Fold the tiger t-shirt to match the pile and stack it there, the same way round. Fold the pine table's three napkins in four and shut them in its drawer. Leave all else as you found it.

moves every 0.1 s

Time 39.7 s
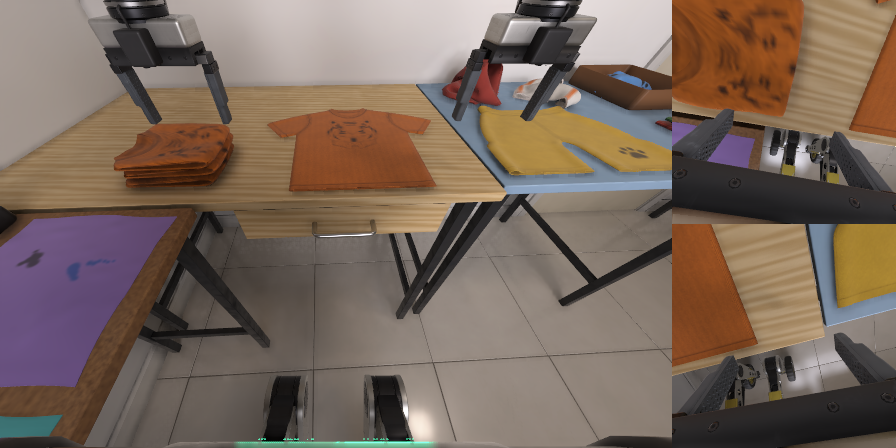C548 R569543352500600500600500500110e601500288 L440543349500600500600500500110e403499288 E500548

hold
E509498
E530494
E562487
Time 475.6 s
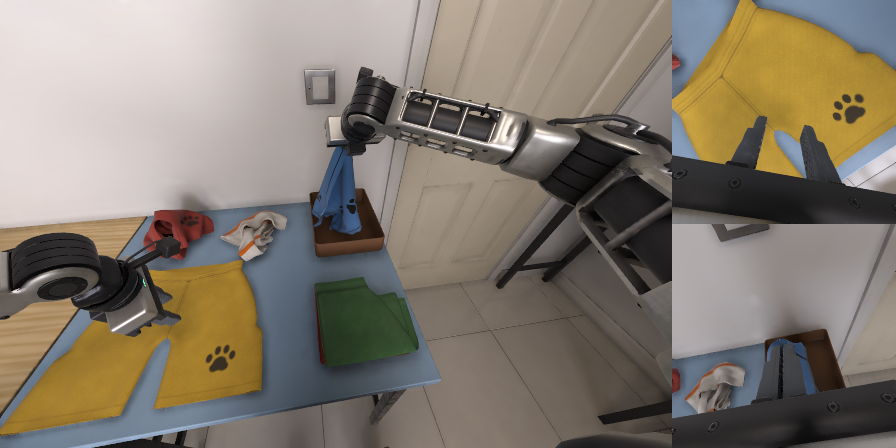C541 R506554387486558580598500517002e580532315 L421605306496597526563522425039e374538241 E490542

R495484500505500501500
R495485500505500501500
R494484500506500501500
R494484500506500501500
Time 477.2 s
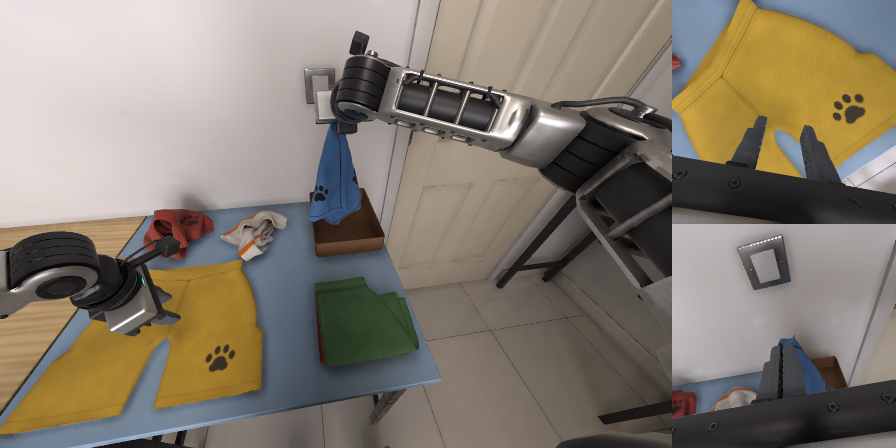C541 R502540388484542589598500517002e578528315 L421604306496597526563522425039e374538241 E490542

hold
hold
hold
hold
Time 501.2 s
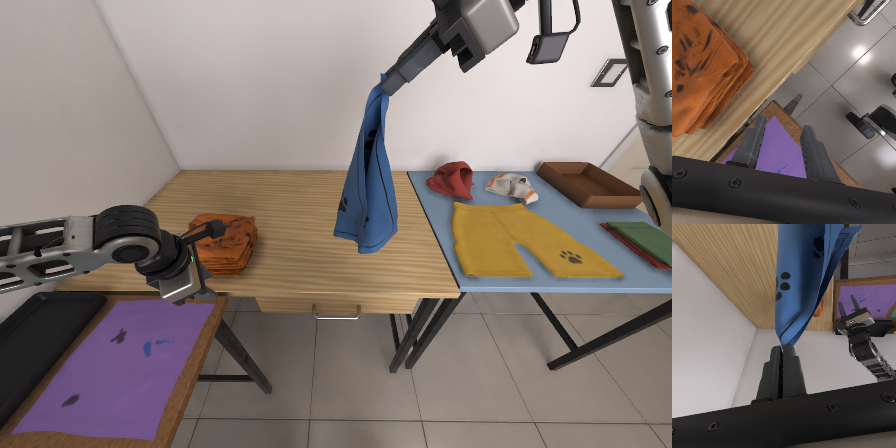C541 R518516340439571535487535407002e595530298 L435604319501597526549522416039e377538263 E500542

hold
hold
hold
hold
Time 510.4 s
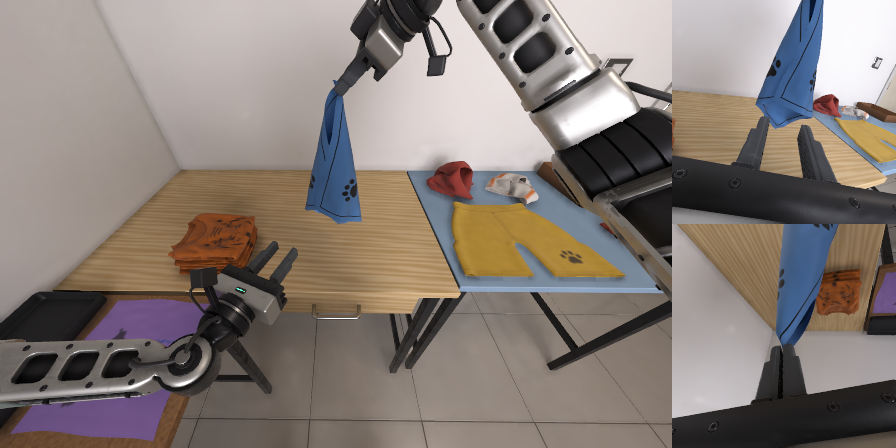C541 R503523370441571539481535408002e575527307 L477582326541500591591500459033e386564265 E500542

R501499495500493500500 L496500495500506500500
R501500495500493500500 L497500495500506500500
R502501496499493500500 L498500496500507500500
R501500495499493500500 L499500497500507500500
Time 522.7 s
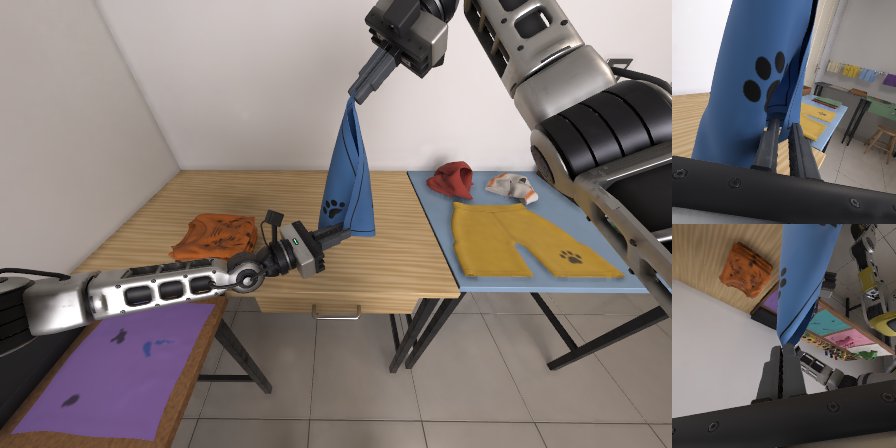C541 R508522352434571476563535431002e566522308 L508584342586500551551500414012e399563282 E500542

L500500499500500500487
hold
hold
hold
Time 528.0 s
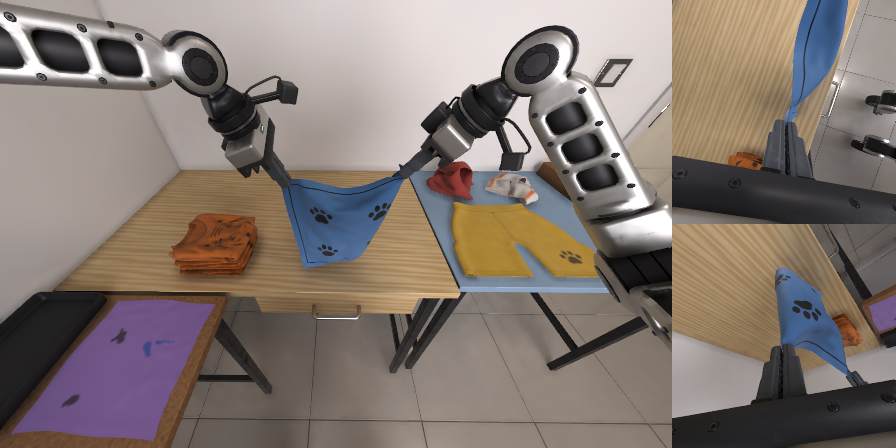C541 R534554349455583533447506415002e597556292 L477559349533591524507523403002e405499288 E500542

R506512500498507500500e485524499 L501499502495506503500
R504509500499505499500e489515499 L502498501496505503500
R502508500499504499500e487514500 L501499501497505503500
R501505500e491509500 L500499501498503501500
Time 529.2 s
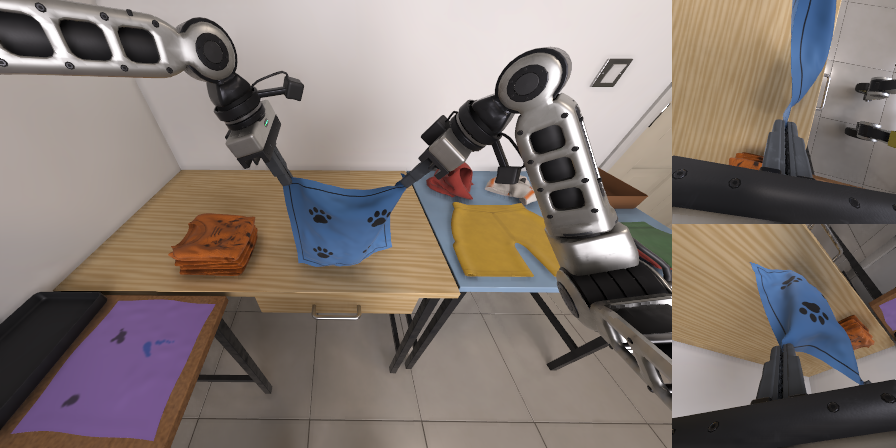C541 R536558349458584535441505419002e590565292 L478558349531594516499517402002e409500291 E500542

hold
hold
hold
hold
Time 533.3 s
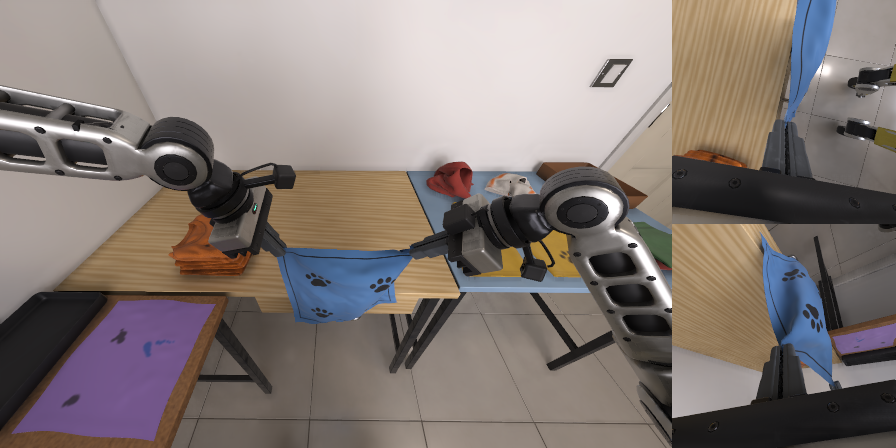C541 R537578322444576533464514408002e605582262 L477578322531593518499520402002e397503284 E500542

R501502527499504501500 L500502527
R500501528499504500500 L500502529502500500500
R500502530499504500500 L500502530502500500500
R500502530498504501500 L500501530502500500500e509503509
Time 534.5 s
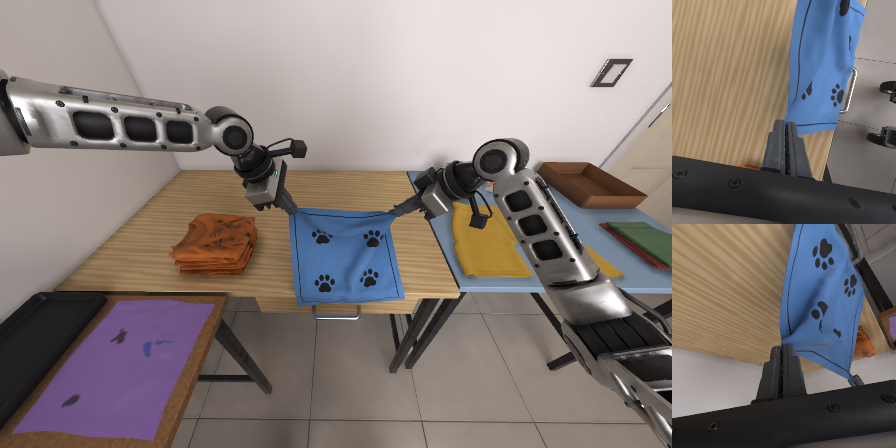C541 R537582356449578537448507415002e592578281 L477582356531592525499527404002e408511296 E500542

R500506519499503499500 L500507519502500500500
R500507519499504499500 L500508519
R500508518499504500500 L500508518502500500500
R501509517499503500500 L500508517
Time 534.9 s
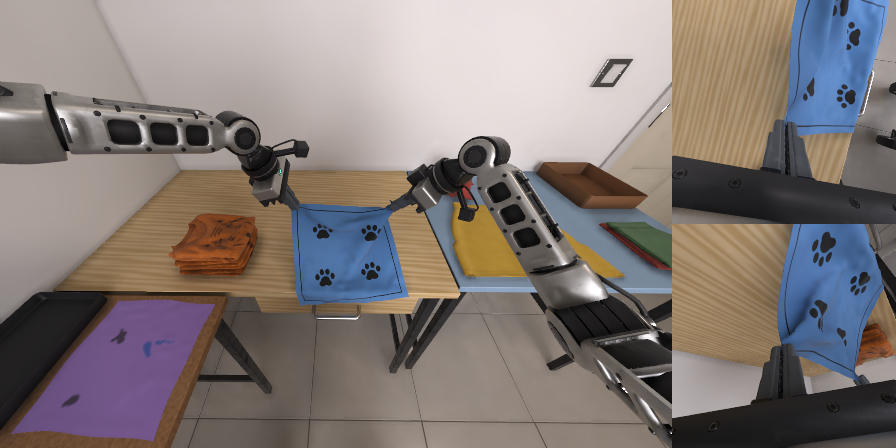C541 R537585364452579538444506418002e589576285 L477585364531591527499529404002e412516299 E500542

R500509516499503499500 L500509517502500500500
R500509516499503499500 L500509516e510506506
R500509515 L501509515502500500500
R501509514 L500510514
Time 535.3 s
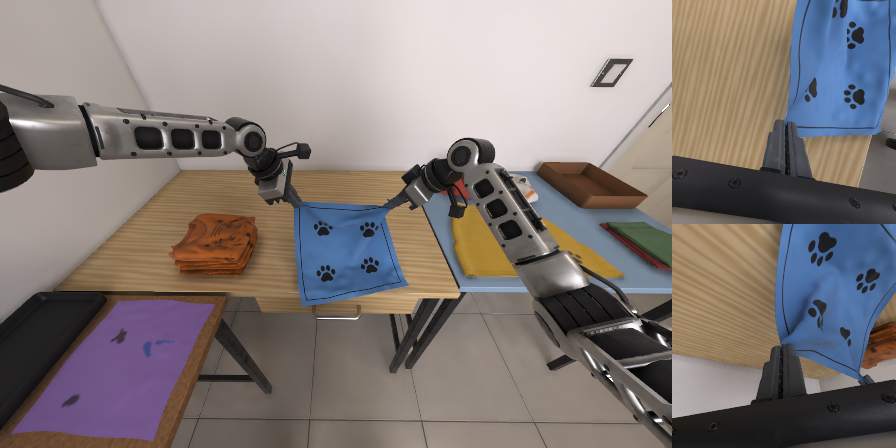C541 R537589371454580539441505419002e585575288 L477589371531590529499531405002e416519302 E500542

R501511513 L500511513
R500512513 L500512513501500500500
R500512512501501501500 L500512512502500500500
R500512511 L500512511502500500500
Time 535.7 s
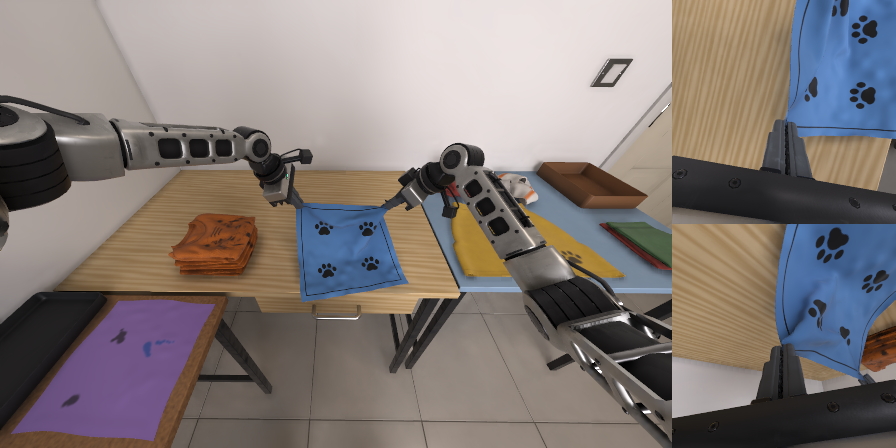C541 R537594377453579539441505420002e582574290 L477594377531590530499532405002e420524304 E500542

R500513510 L500513511502500500500
R500513510 L500513510
R501508506 L500508506
hold
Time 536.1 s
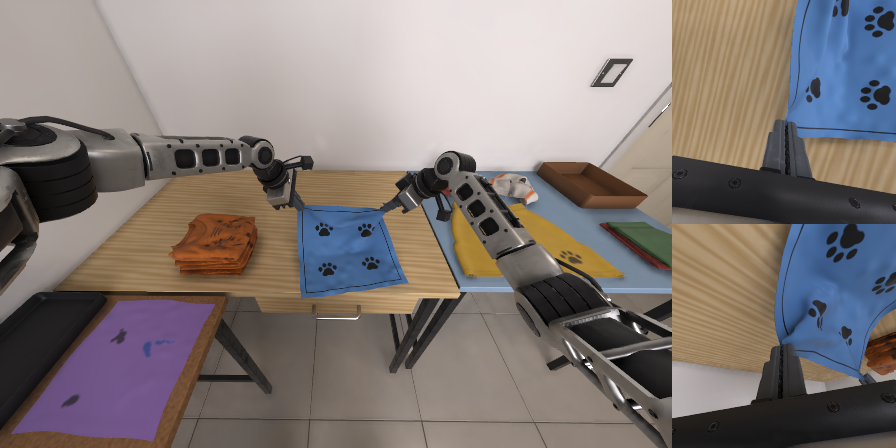C541 R537599380453579540440505420002e580574291 L477599381531590532499534406002e423529305 E500542

L500500499
R500500500
hold
hold
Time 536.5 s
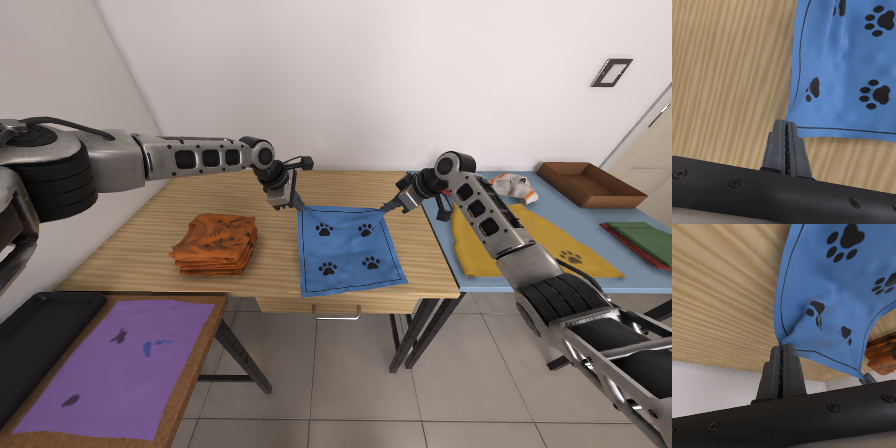C541 R537599380453579540440505420002e580574291 L477599381531590532499534406002e423529305 E500542

hold
R499500502501500501500 L500500505502500500500
R499501505501500502500 L500499510504500500500
R500502506501500502500 L501499512504501500500
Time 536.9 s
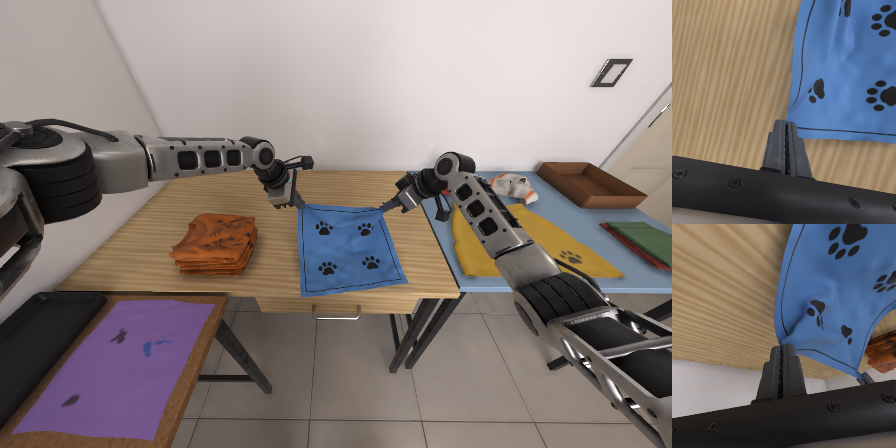C541 R537599382452578540440505420002e580574291 L477599384531588535499537407002e423529305 E500542

R501501506 L500499512504500500500
R500500506502500501500 L500500512504500500500
R500500506 L500500512504500500500
R500501506501500502500 L500499512504500500500
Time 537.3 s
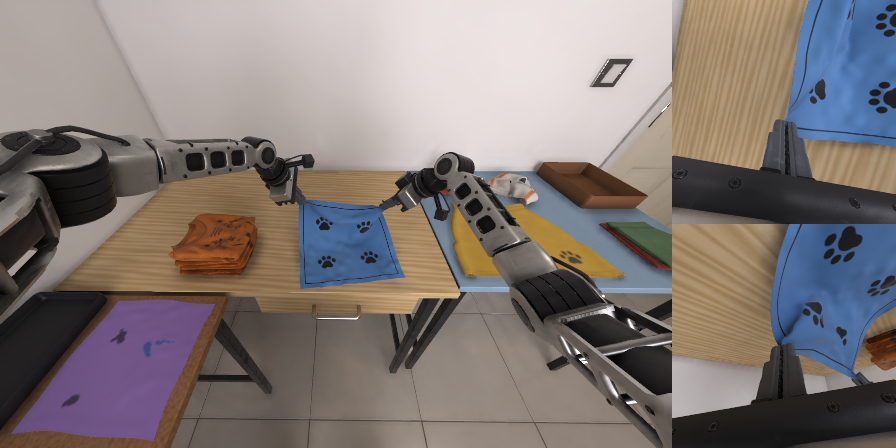C541 R537600384451576542440506420002e578574292 L477599389531586540499542409002e426531306 E500542

R500501506501500502500 L500499512504500500500
R499501506 L500499511504500500500
R500501506501501501500 L500499510504500500500e506500502
L500500507
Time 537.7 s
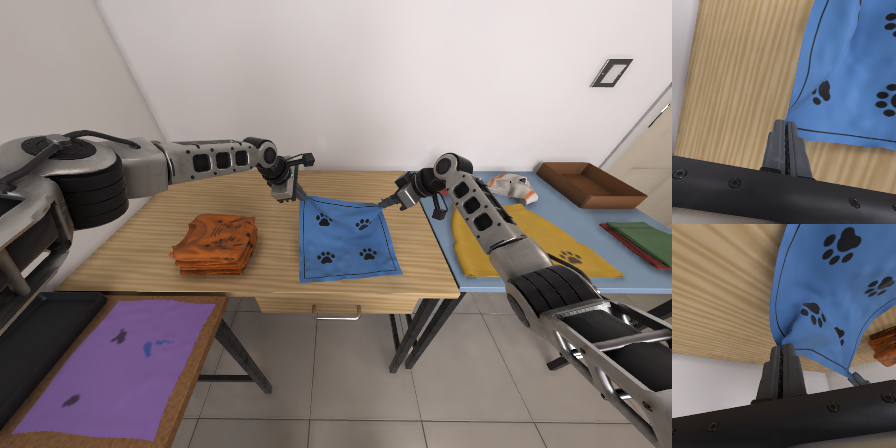C541 R537601387449575543440505420002e577573293 L477599393531584544499547412002e428533307 E500542

hold
R500500500
hold
hold
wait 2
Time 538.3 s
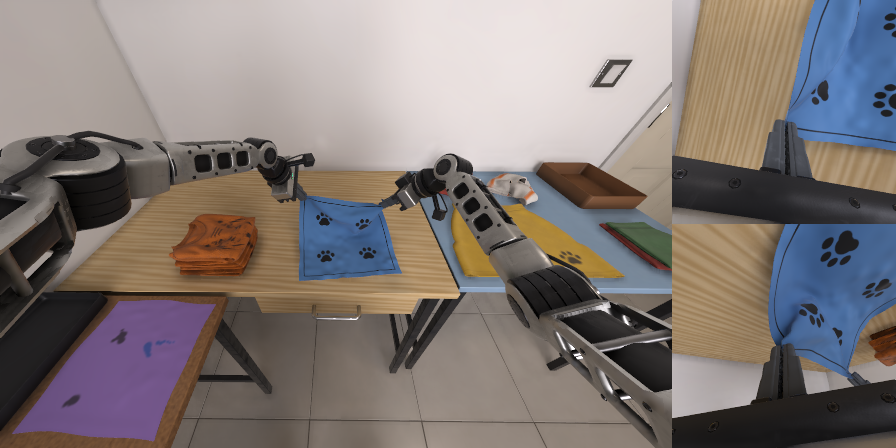C541 R537601387449574543440505420002e577573293 L477599394531584544499547412002e429533307 E500542

R500500498 L499500493
R500501496501500501500 L498501485501500500500
R500502495 L498502482502500500500
R500502494 L499503482
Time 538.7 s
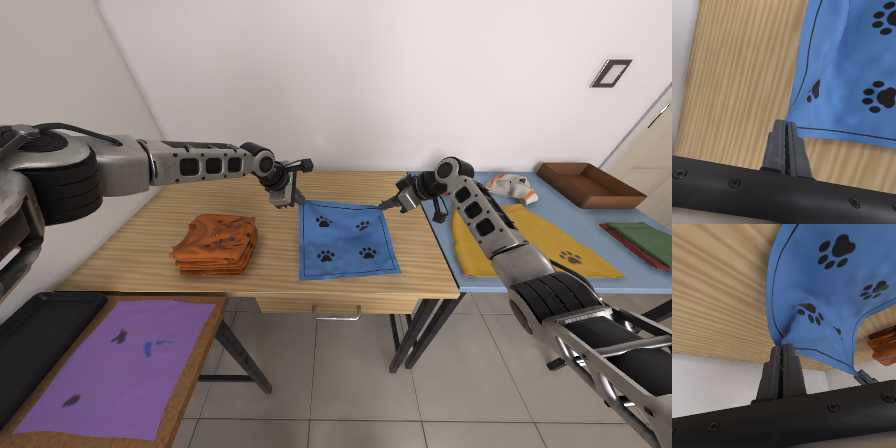C541 R537601385449574544440506420002e578574292 L477600388531583546499549413002e423530306 E500542

R500502494 L499505482501500500500
R500504493501500501500 L499505482502500500500
R500505492 L500505482502500500500
R500505491501500501500 L500506483502500500500e489497495
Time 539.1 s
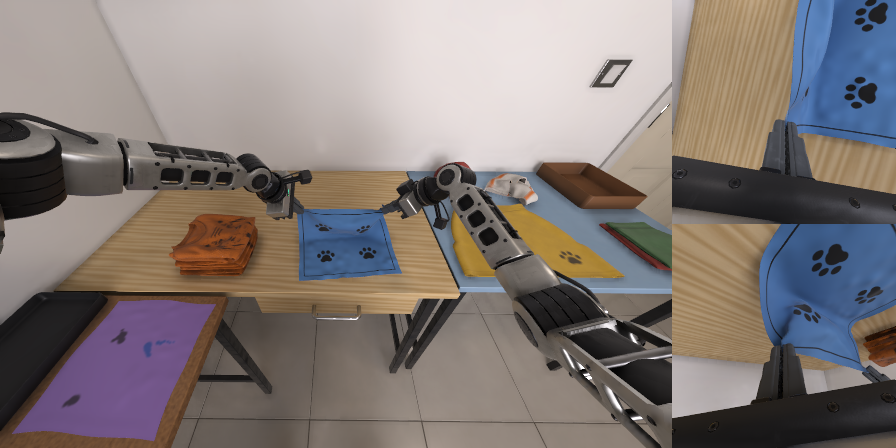C541 R537603382448573545440506420002e580577289 L476602380531582548499551414002e418526303 E500542

R500507490501500501500 L500508484503500500500e488503495
R500509488 L500509484503500500500e487505494
R501509487501500502500 L501509483503501500500e490506496
R501511486 L501511483503500500500
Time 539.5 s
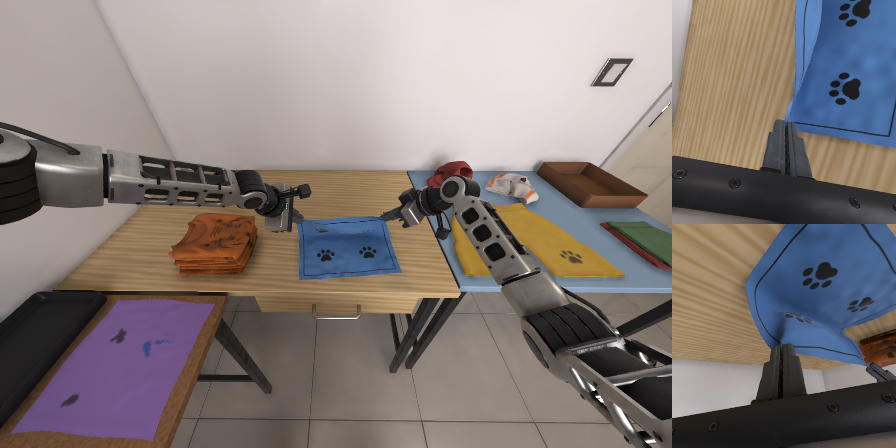C541 R537606377446571546440506420002e582582283 L476605372531580552499555416002e413527301 E500542

R501512486501500501500e508508485 L501512484503500500500
R500512486501500501500 L500512484503500500500
R501513485 L501512485503500500500
R501513485501500502500 L501512485503500500500
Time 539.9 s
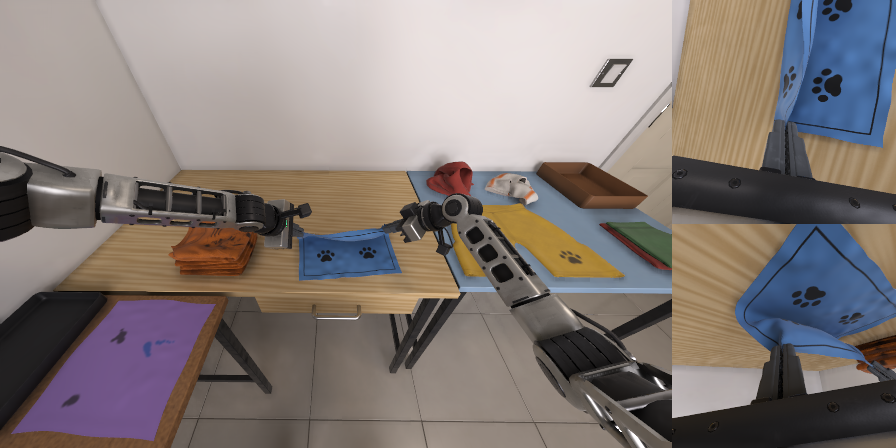C541 R538612370445570547440506421002e585586277 L477611366531577555499559419002e409531299 E500542

R501512487 L501512485504500500500
R501512488501500501500 L501511486504500500500
R501511488501500501500 L501511486503500500500
R501511487 L501511486503500500500
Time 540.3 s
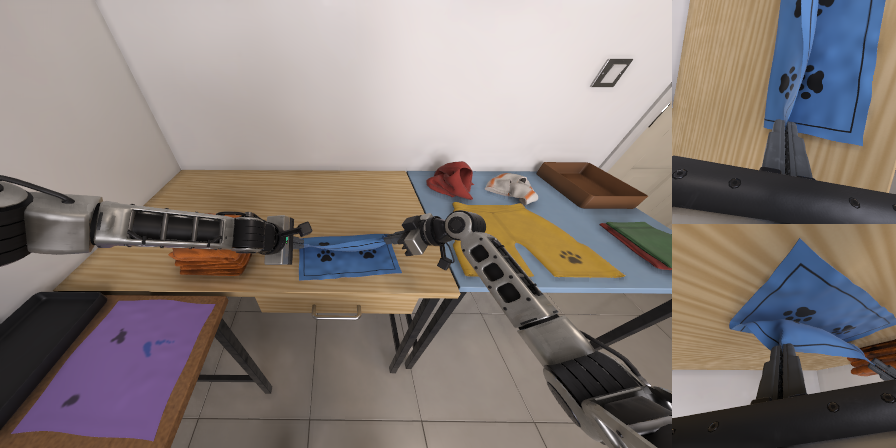C541 R538616365444567548439506421002e587590270 L477616359531574559499562422002e405539296 E500542

R501512487501500501500 L501513485504500500500
R501512487501500502500 L501513485504500499500
R501513488 L501513485503500499500
R501512488501500501500 L501513486503500500500
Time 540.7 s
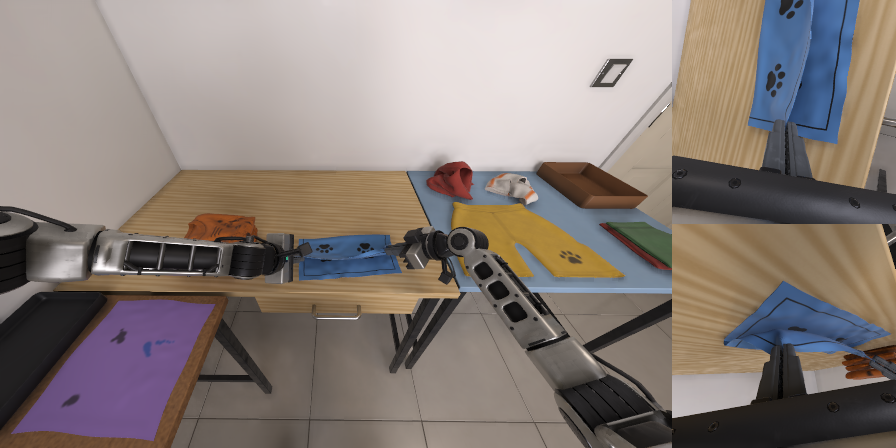C541 R538622359443566549439506421002e588593264 L478621353532571563500566425002e402546293 E500542

R501511489501500501500 L501513487503500500500
R501511490501500501500 L502511489503500500500
R500509493501500501500 L501509491504500500500
R500508494501500501500 L500508493503500500500
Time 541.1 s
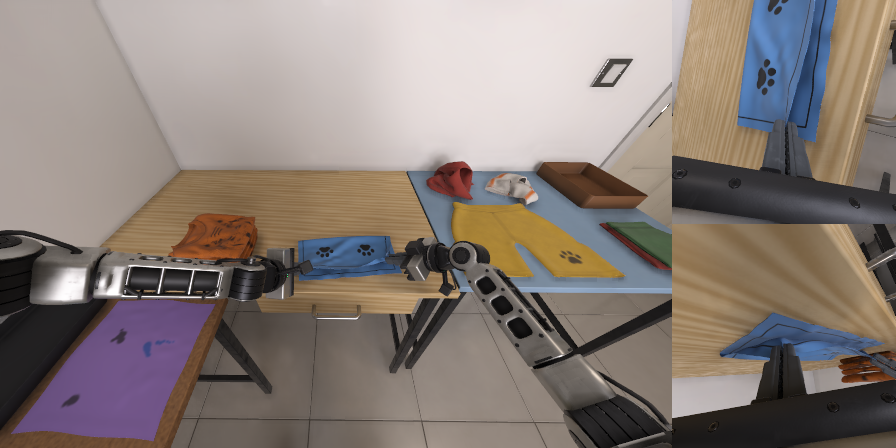C541 R539626355442564550439507421002e589594258 L478626348532568566499570429002e401553290 E500542

R500506496501500501500 L500507495502500500500
R500505497 L500506497
R500504499 L500505498
R500504499 L500504498
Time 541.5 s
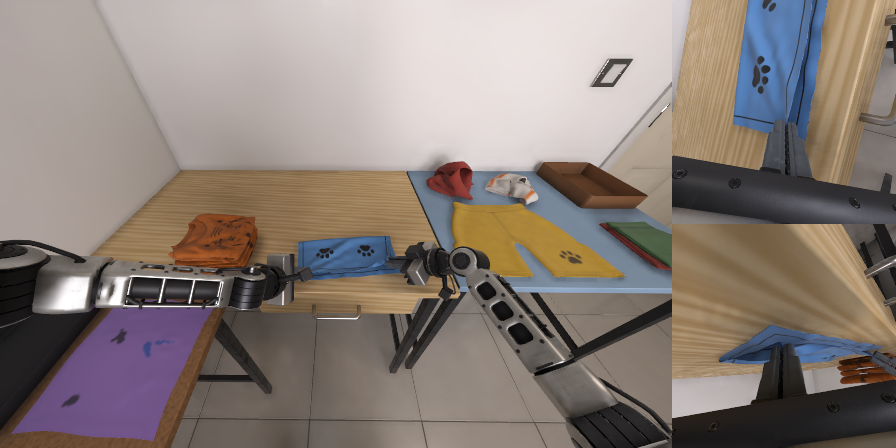C541 R539628354441563550439507421002e589595257 L478628347532567567500571429002e401556289 E500542

hold
hold
hold
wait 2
R500500498 L500500498
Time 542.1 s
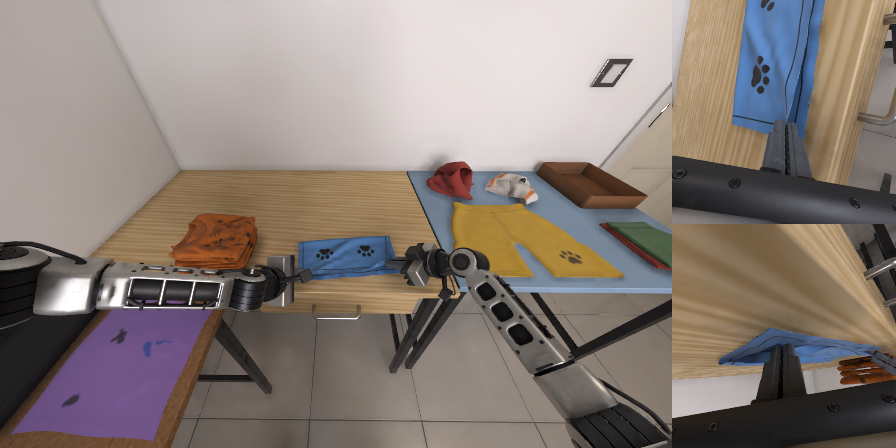C541 R539629354441563550439507421002e589595256 L478629346532567567500571429002e401556289 E500542

R501500496 L501500497
R501500495 L501500496
R501500497500500500510 L501500496500500500510
R501500499500500500508 L500500497500500500507
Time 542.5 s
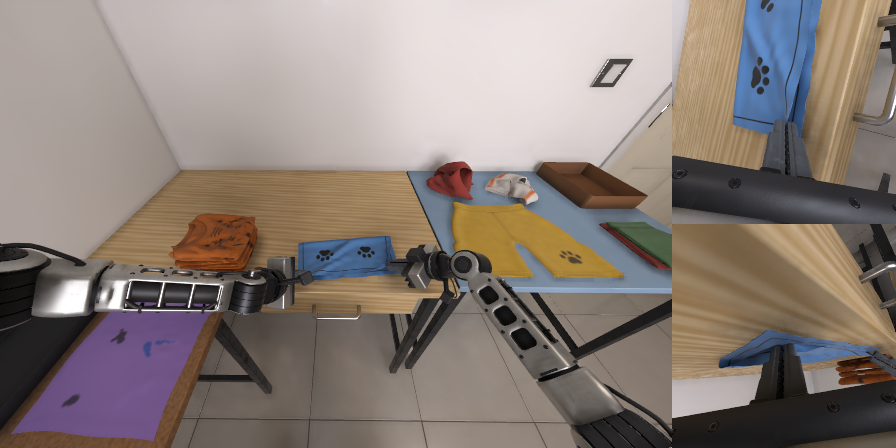C541 R539629352441564550440507421012e589595255 L479629345532567567499571429007e401557288 E500542

R500500500500500500505 L499499499500500500506
L499498499
R499499500500500500509 L500497499500500500513
L500497498
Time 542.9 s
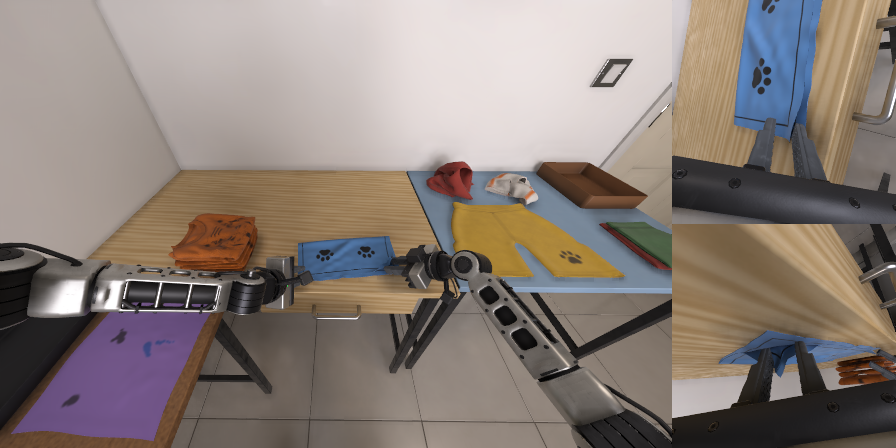C541 R539629352441564550439507421026e589595255 L478628344532567567500571429020e401556288 E500542

R500498500 L500497497
R503496497 L500496495e499496501
R507494495 L500495492
R509492492 L501493489
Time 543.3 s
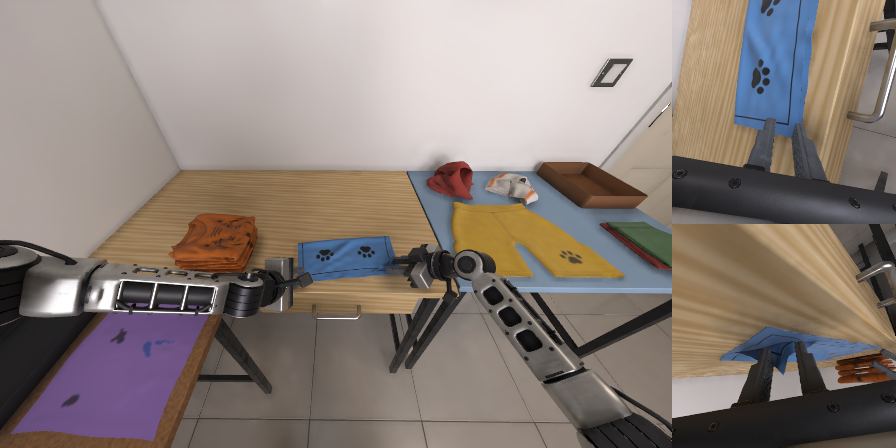C541 R540627351441564550439507421026e591595254 L478626342532567567500571429020e400555288 E500542

R511489491 L500491488
R511487491 L500489489
R510486492 L500486491
R509483492 L500482493
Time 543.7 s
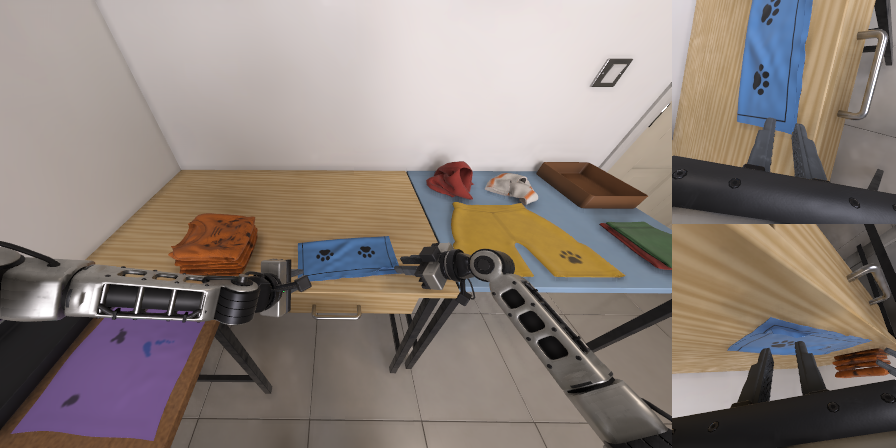C541 R545621347441564550439507421026e595593250 L478621337532567567499571429020e397553287 E500542

R509481492e514492495 L500479495
R509479492 L500475496
R509479493 L500474496
R505486495 L500484498
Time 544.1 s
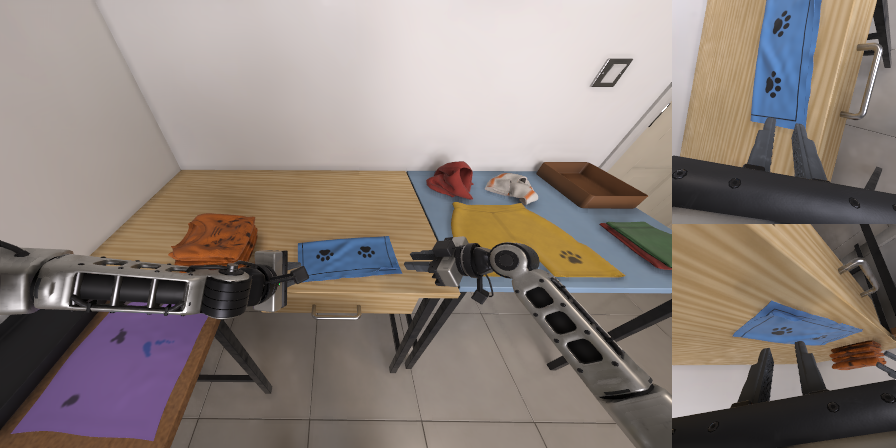C541 R549613344441564550439507421026e601590248 L478611335532567567500571429020e394548286 E500542

L501495500
hold
L500500500
L501501497
